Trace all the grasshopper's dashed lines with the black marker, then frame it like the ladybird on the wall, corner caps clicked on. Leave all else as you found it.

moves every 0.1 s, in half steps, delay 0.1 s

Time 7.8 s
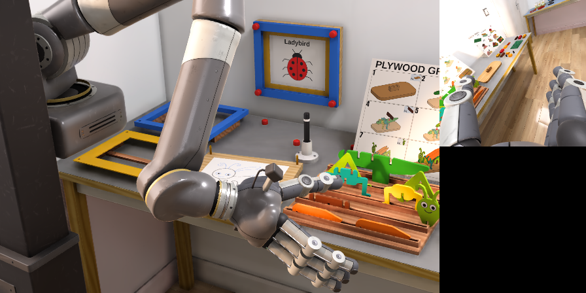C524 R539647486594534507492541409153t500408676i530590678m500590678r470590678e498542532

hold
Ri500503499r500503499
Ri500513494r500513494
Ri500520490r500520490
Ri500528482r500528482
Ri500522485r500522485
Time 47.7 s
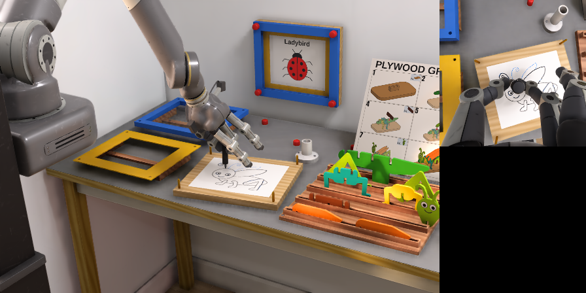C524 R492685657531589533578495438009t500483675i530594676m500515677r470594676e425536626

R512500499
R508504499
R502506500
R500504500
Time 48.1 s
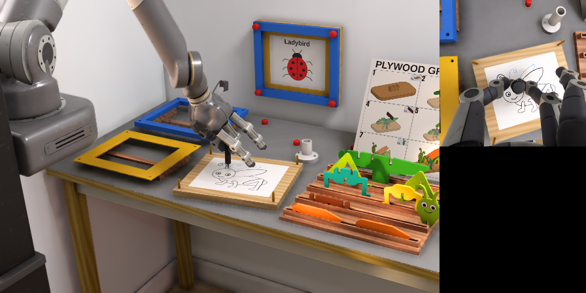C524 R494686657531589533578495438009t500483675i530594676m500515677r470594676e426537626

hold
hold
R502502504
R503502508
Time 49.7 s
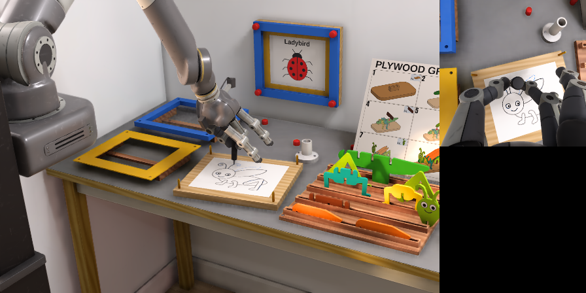C524 R499686664531589533578495438009t500482675i530594676m500514677r470594676e433538624

R514502499e510502497
R512502495e508502499
R509502493e506502500
R507502491e502502500
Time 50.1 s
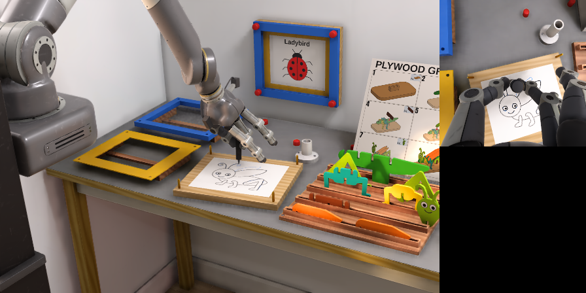C524 R501686663531589533578495438009t500482675i530594676m500514677r470594676e435538623

R503502490
R501502488e496500502
R497502490e496500502
R495502492e494500502
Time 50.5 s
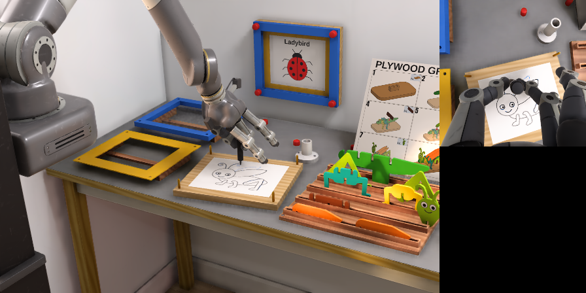C524 R502686661531589533578495438009t500482675i530594676m500514677r470594676e435538623

R494502495e492500503
R492502497e490502505
R492502499e492500503
R492502503e494500502
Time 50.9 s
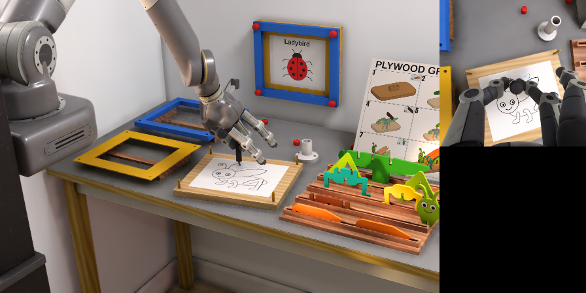C524 R501686660531589533578495438009t500482675i530594676m500514677r470594676e434538623

R494502504e496500502
R497502506e498500502
R499502508e502502500
R503502508e504502500
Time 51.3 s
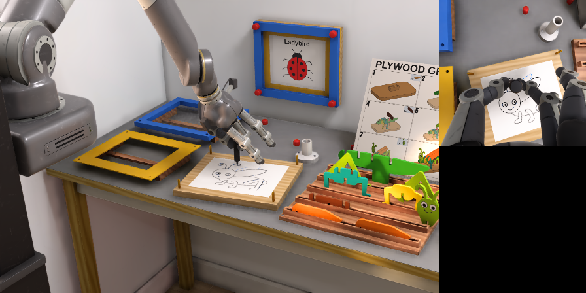C524 R500686661531589533578495438009t500482675i530594676m500514677r470594676e433538624

Re506502498
R504502504
R506502500
R506502498t500523490m500464479
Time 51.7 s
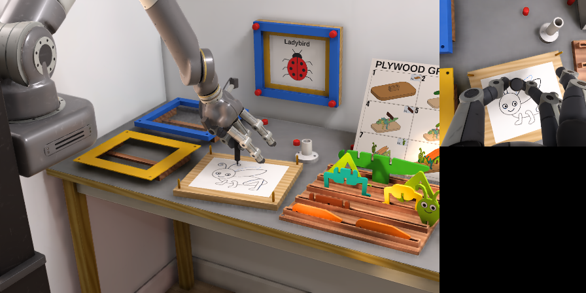C524 R501686662531589533578495438009t500482675i530594676m500514677r470594676e435538623

R504502496
R504500496
R504496498
R502492498
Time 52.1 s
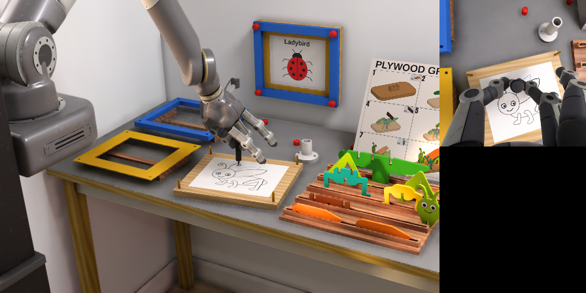C524 R501686661531589533578495438009t500482675i530594676m500514677r470594676e435538623

R495490488
R490490479
R488494471
R489500467e481498508
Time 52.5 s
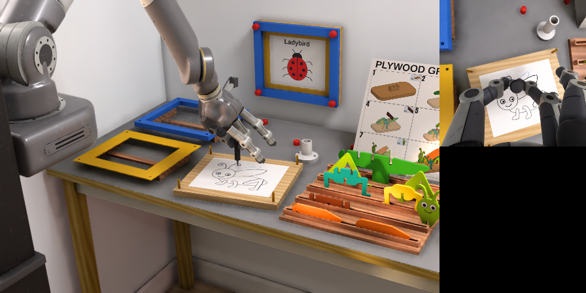C524 R500684657531589533578495438009t500482675i530594676m500514677r470594676e432536623

R490506473e487502507
R492508481e493506507
R495508490e497508506
R498508496e498508504
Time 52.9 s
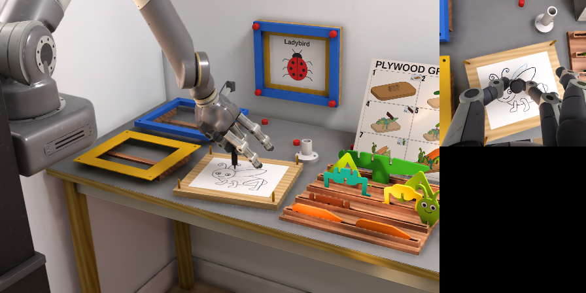C524 R498685653531589533578495438009t500482675i530594676m500514677r470594676e430536624

R500506500e500506502
Re500504502
hold
hold
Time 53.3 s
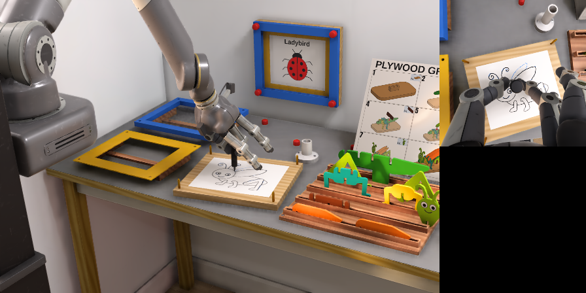C524 R498686653531589533578495438009t500482675i530594676m500514677r470594676e430537624

R502502502
R506502505e508500497
R511502507e512502497
R511502509e510502497
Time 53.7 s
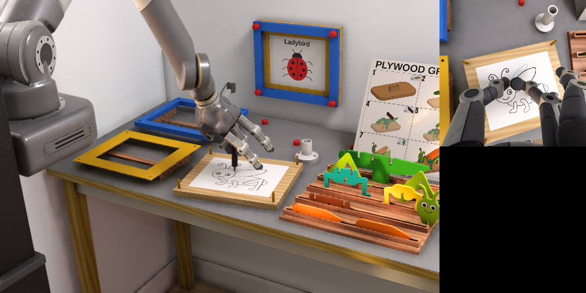C524 R499686654531589533578495438009t500482675i530594676m500514677r470594676e431537624

R513502509e510502497
R513502509e512502497
R513502509e512502497
R515502507e512502497
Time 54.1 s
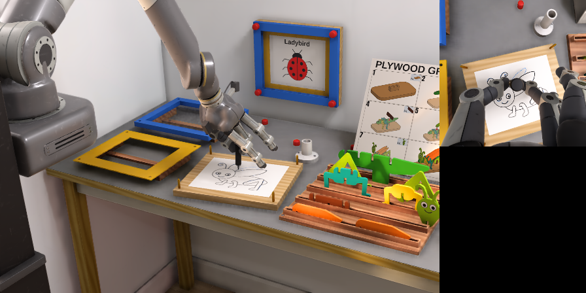C524 R501686656531589533578495438009t500482675i530594676m500514677r470594676e433537623

R514502505e512504497
R514502505e512504497
R514502505e512502497
R514502505e514502497
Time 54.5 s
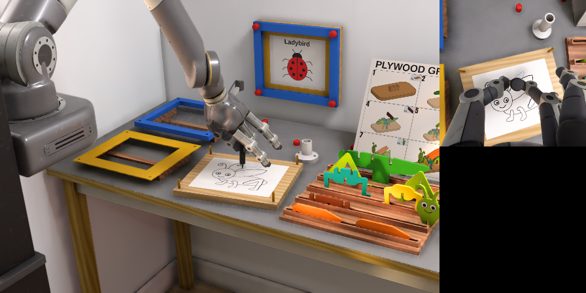C524 R504686657531589533578495438009t500482675i530594676m500514677r470594676e436538622

R514502503e514502495
R514502503e512504495
R516502503e512502495
R516502503e514502495
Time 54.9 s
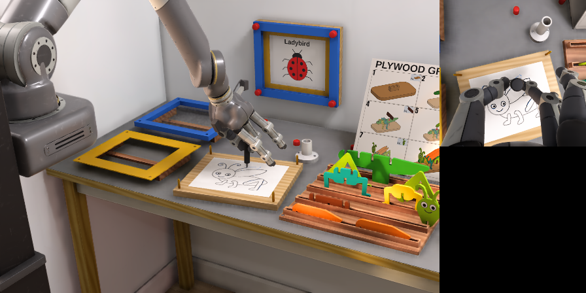C524 R507686658531589533578495438009t500482675i530594676m500514677r470594676e440538621

R516502501e514502495
R516502499e512502495
R514502501e512502495
R514502501e514502495
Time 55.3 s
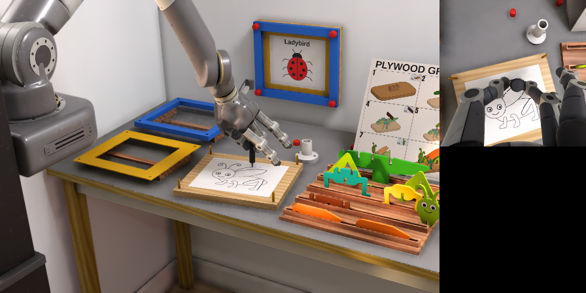C524 R511686658531589533578495438009t500482675i530594676m500514677r470594676e443538620

R514502501e514502495
R516502499e514504495
R516502499e513504493
R514502499e511502493
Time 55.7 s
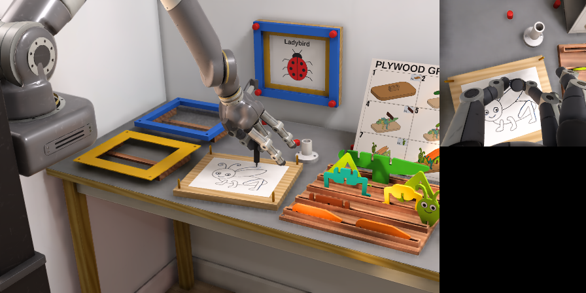C524 R514686658531589533578495438009t500482675i530594676m500514677r470594676e446538618

R510502499e508502497
R506502496e504502500
R502502494
R499502492
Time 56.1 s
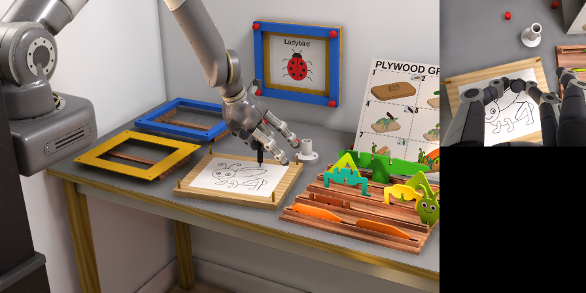C524 R516686657531589533578495438009t500482675i530594676m500514677r470594676e448539617

R495502492
R493502491
R489502491
R487502493
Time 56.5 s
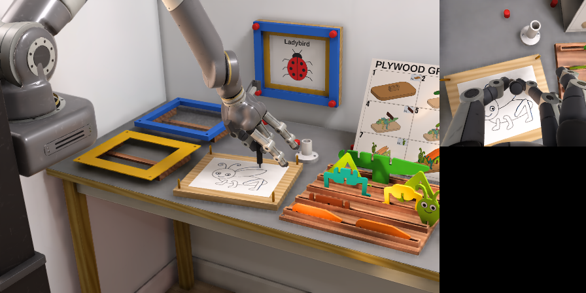C524 R515686655531589533578495438009t500482675i530594676m500514677r470594676e447538617

R490502495e490498505
R492502497e494498502
R494502497e494500502
R494500497e494500502
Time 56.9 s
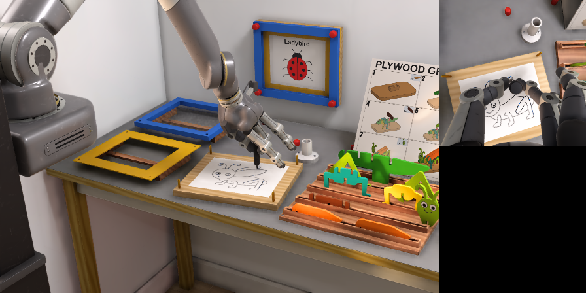C524 R513686654532589533578495438009t500482675i530594676m500514677r470594676e444538619

R496496498e498496500
R498492498e500492496
Re500494496
hold
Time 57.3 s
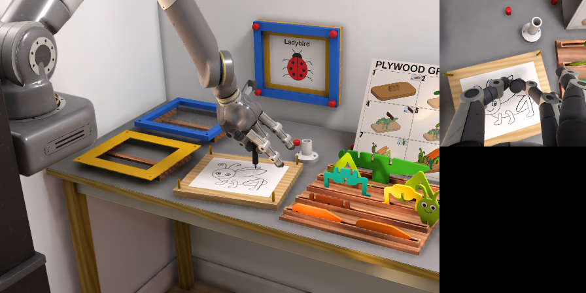C524 R512685653531589533578495438009t500482675i530594676m500514677r470594676e444537618

hold
R502482502
R504464504e508466473
R517450511500496500500e532458451
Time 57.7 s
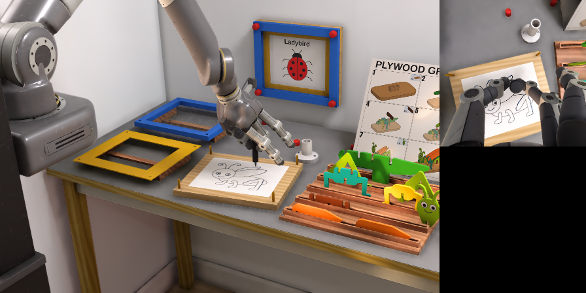C524 R512682654532589533578495438009t500482675i530594676m500514677r470594676e444536617

R534450519500492500500e559460431
R544464522502492500500e565480434
R544484522502492500500e556500453
R538494523500492500500e533512481
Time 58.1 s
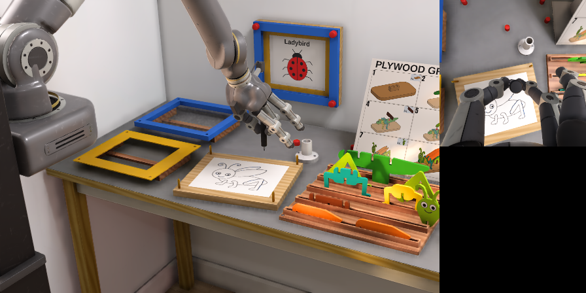C524 R519674658530589535581495442009t500482675i530594676m500514677r470594676e453528606

R538496525500492500500e503520514
R551496532502490500500e491534537
R570496542502486500500
R580496546500484500500
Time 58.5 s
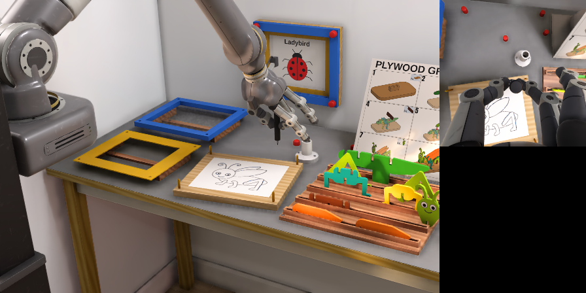C524 R530673664528589537585495448009t500482675i530594676m500514677r470594676e456533607

R578496542500484500500
R565496537502486498500
R555498530502490498500
R538508521502494498500
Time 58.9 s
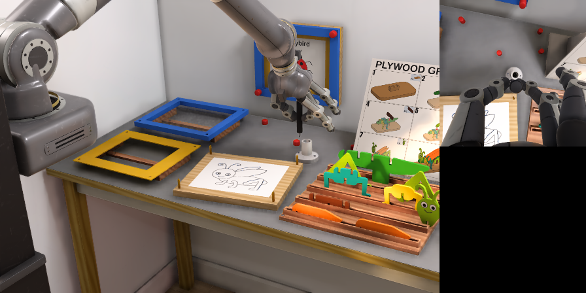C524 R545672673523589540590496458009t500482675i530594676m500514677r470594676e460547613

R519516510
R504514504502498500500
hold
R502500500
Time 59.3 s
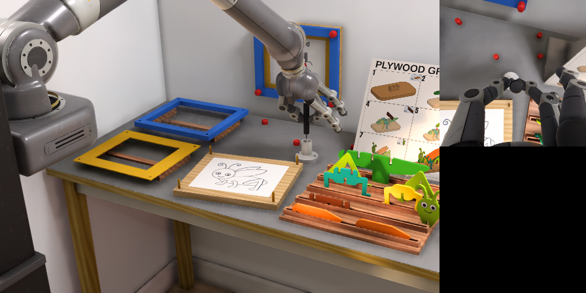C524 R549675676522589541592496460009t500482675i530594676m500514677r470594676e463553613

hold
hold
R489498493500502498500
R474498480500506498500
R455498468500508500500t500523489m500465480
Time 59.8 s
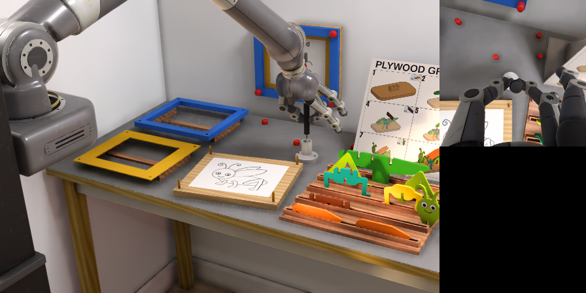C524 R548675675523588541591495459009t500482675i530594676m500514677r470594676e463552613

R442500455500512500500
R433500445500514500500
R425500442500514502500e498434454
R433498447500512502500e506446451
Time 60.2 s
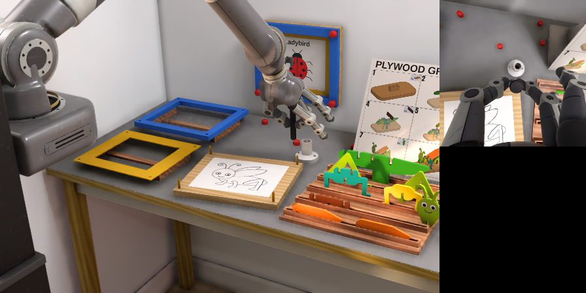C524 R537675666527588539587495452009t500482675i530594676m500514677r470594676e461539608

R451500460500510502500e505464465
R461502469498508502500e486478495
R460504473498506502500e464484521
R451506468500508500500e447486536
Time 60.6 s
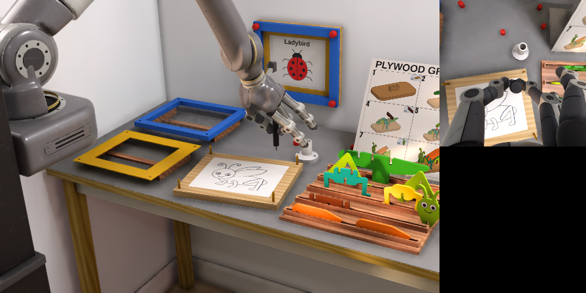C524 R524674655529588536583495444009t500482675i530594676m500514677r470594676e458529602

R442508457500510500500e432490548
R446518456500510500500e434502552
R463534469500508500500
R483542483498506500500
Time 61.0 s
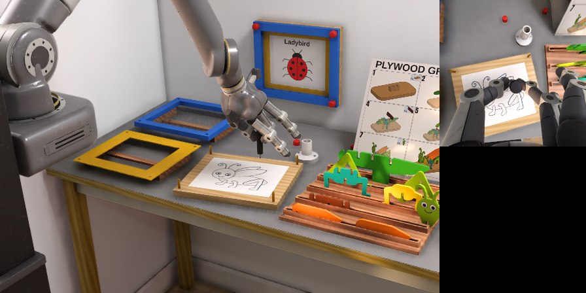C524 R514677648531588535579496439009t500482675i530594676m500514677r470594676e447529610

R493538493
R498524498
hold
R500502500
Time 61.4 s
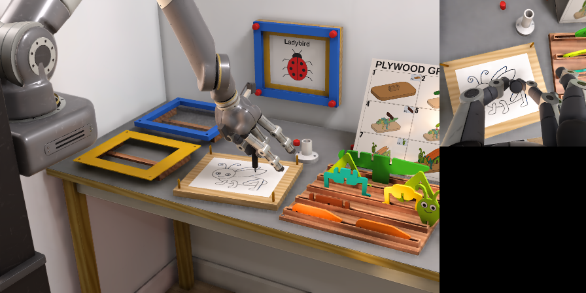C524 R511684645532588534578495437009t500482675i530594676m500514677r470594676e444535617

hold
hold
R500502500
R500506500
R500508500
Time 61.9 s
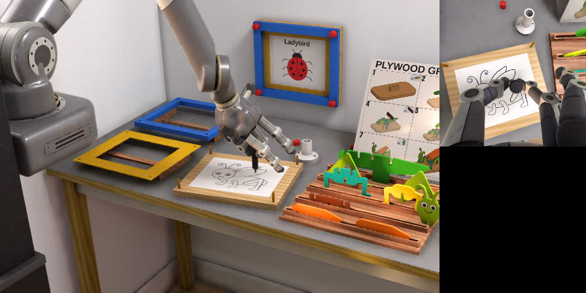C524 R511685645532589534578495437009t500482675i530594676m500514677r470594676e444535617

R500508502
hold
hold
R496502498
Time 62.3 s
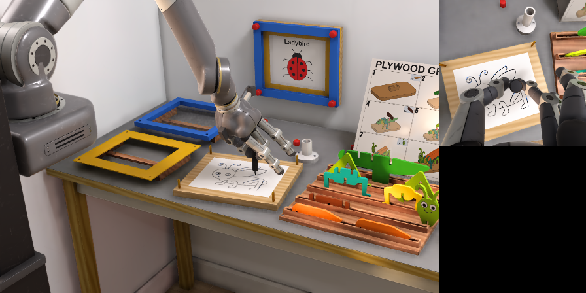C524 R511686645532588534578495437009t500482675i530594676m500514677r470594676e444537618

R492502499
R492502499
R494502498
R494502497
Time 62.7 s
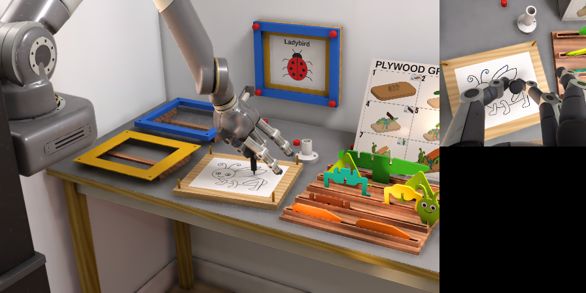C524 R510686645532588534578495437009t500482675i530594676m500514677r470594676e443537619

R494500498
R496496498
R496492502
R493490513
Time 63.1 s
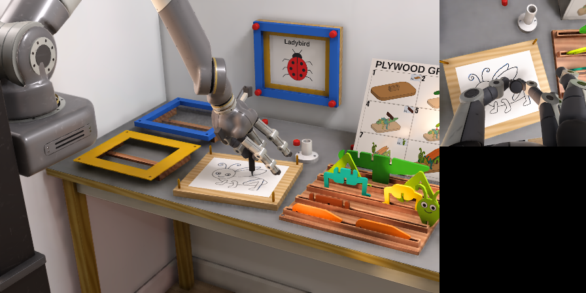C524 R509686645532589533578495437009t500482675i530594676m500514677r470594676e442536619

R488490523
R483496532
R483502534
R486506527
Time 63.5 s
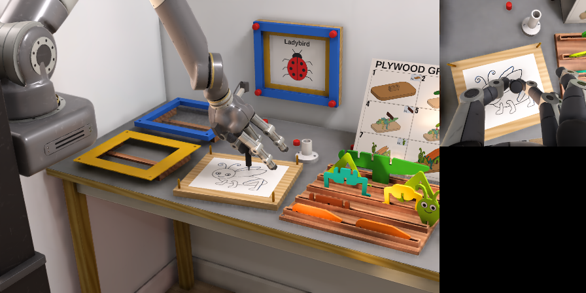C524 R507684649532588534578495437009t500482675i530594676m500514677r470594676e440535619

R490506521
R495508510
R498508502
hold
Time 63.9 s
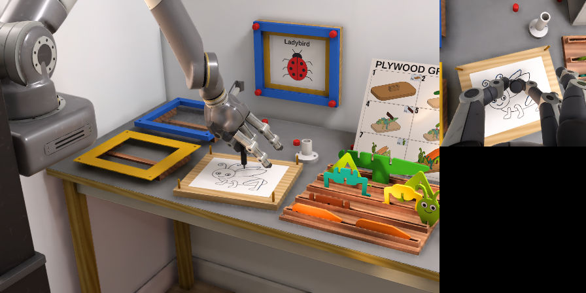C524 R504686654532589533578495437009t500482675i530594676m500514677r470594676e438537621

hold
R496502498e498500500
R490502497e492500503
R488502495e490500505
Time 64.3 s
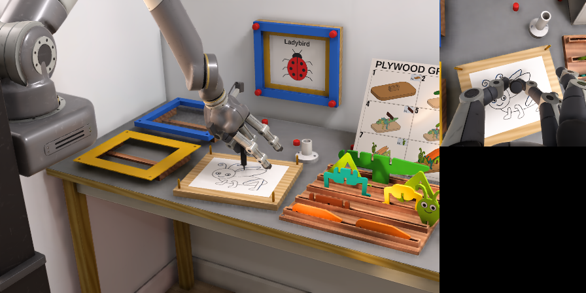C524 R504686654532588534578495437009t500482675i530594676m500514677r470594676e437537622

R490500497e492500505
R494496498e498496498
R496492502e498492496
R494490519e496492496
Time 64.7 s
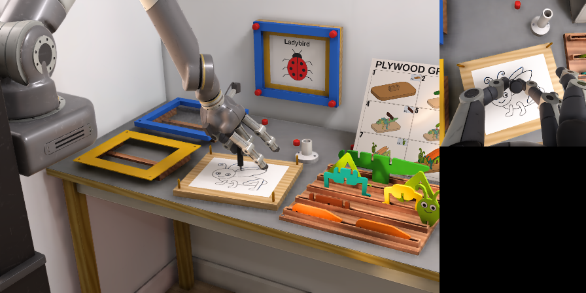C524 R502686653532588533578495437009t500482675i530594676m500514677r470594676e435536622

R491490533e494494498
R491498535e492504505
R492506529e495510508
R495512516e499512508
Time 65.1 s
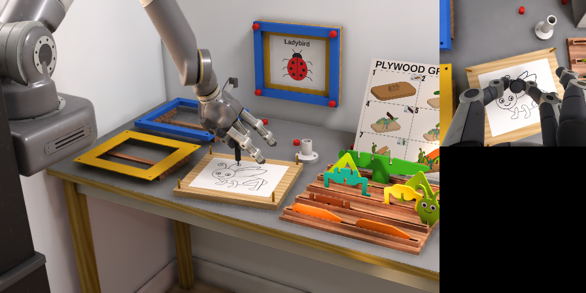C524 R500685659532589533578495437009t500482675i530594676m500514677r470594676e434536622

R498510506e498510506
Re496506504
hold
hold
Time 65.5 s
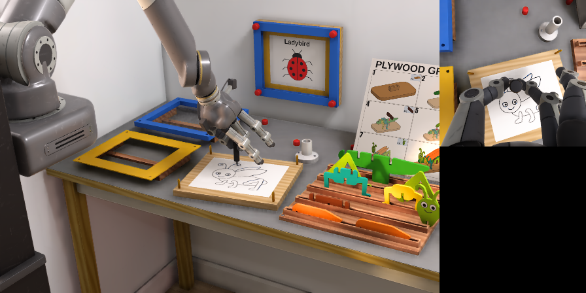C524 R499686661532589533578495437009t500482675i530594676m500514677r470594676e434537623

R500502502
R500502506
R500502506
R502502506
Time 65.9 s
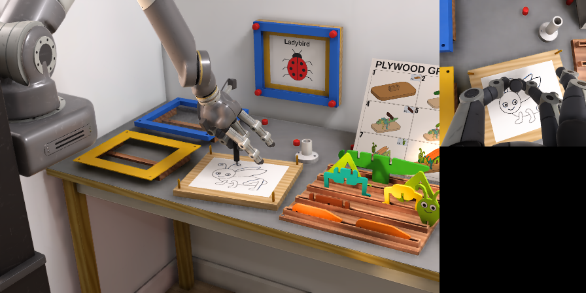C524 R499686661532588534578495437009t500482675i530594676m500514677r470594676e433537623

R504502504
R506502502
R506502500
R506502498e506500498
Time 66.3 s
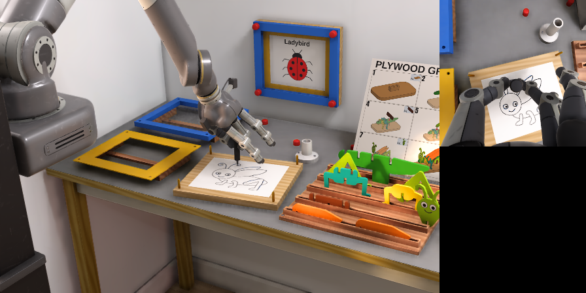C524 R500686662532589533578495437009t500482675i530594676m500514677r470594676e434538623

R504502496t500524488m500465481e504500498
R502500494e502500500
R502496496e502496498
R502492498e502494496
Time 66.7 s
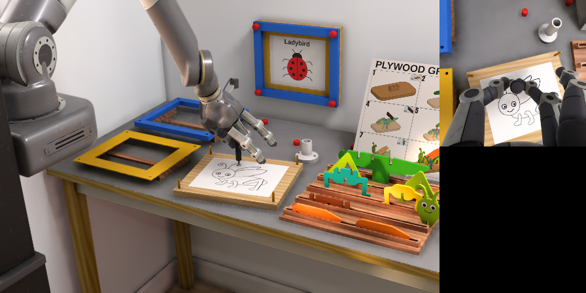C524 R501686662532589534578495437009t500483675i530594676m500514677r470594676e435537623

Re500494496
hold
hold
R502480500
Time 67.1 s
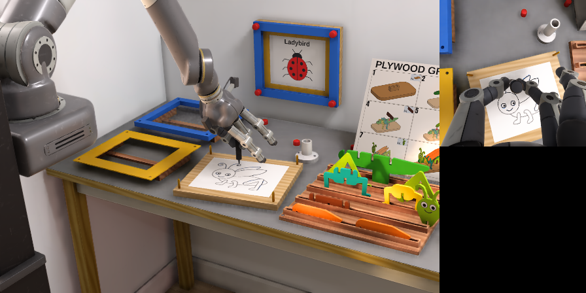C524 R501685661532589533578495437009t500483675i530594676m500514677r470594676e435536622

R506458502
R527448508500496500500
R549450514500490500500
R559468515500490500500
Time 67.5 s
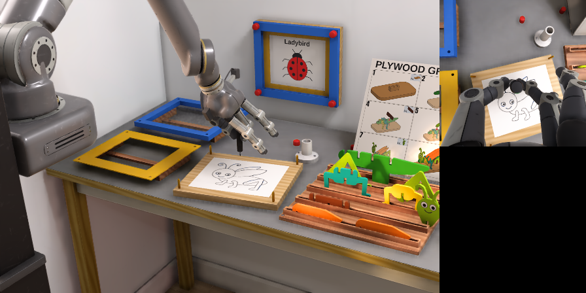C524 R503678662532588534578495438009t500483675i530594676m500514677r470594676e438530617

R555486514500492500500
R545496514500492500500
R545498514500492500500
R549498514502492500500e596528420
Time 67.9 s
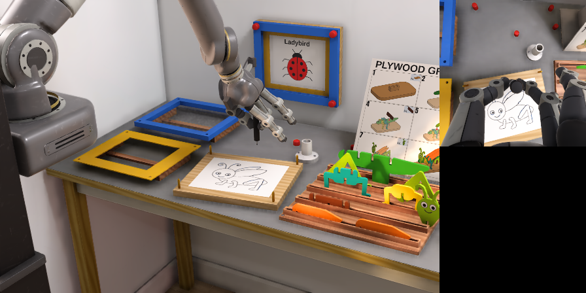C524 R515673666530589535583494444009t500483675i530594676m500514677r470594676e457529603

R555496514502492500500e588536423
R555496516500492502500e575542434
R556496518500492502500
R568498521502488500500
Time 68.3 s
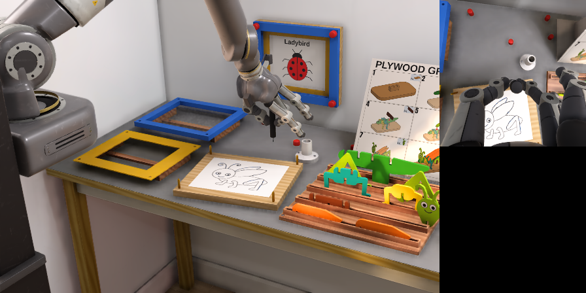C524 R528673669528589537586494449009t500483675i530594676m500514677r470594676e479539584

R582498523502486500500
R582498521502488500500
R568500519502490500500
R543508514
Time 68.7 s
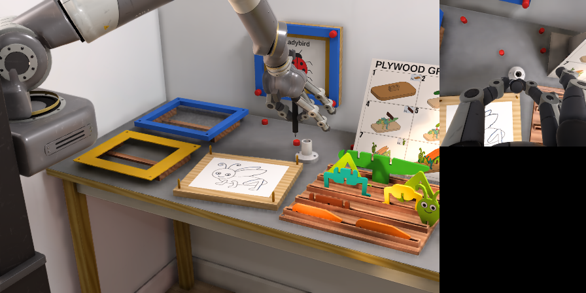C524 R545672674524589540590495458009t500483675i530594676m500514677r470594676e491557574

R523518506500498498500
R506516503500498498500
hold
hold
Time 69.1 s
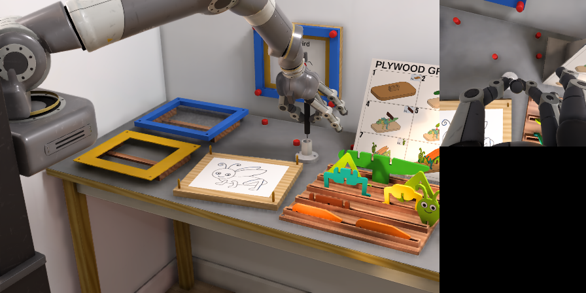C524 R549675676523589540591494460009t500483675i530594676m500514677r470594676e492562574

hold
hold
hold
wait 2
R500510502
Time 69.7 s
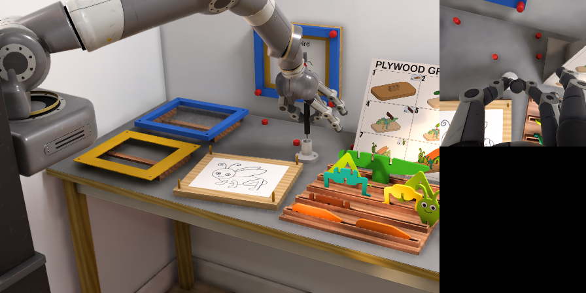C524 R549675676523588540591494460009t500483675i530594676m500514677r470594676e492562574

R500522502
R500530500
R500530500
R498534500
